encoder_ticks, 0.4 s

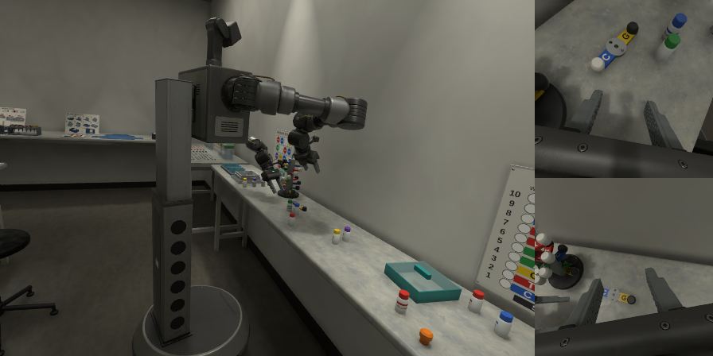R joints 85 33 -104 133 -73 -58 -9, 508 -173 222, 68 17 -72, 23 -97 -1, 58. L joints 60 28 -97 101 -30 -19 -115, 459 11 64, 15 -63 -76, -97 -23 0, 58. Torso joints 841. Base. Camera -413 -1085 467, 57 79 -24, 82 -56 9
3019,2429,866,3558,1212,1391,1947,58,2726,2370,940,3201,1709,1832,738,58,841,0,0,2048

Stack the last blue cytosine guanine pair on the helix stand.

3130,2491,645,3586,1244,1412,2151,58,2713,2222,956,3042,1732,1822,762,58,843,0,0,2048
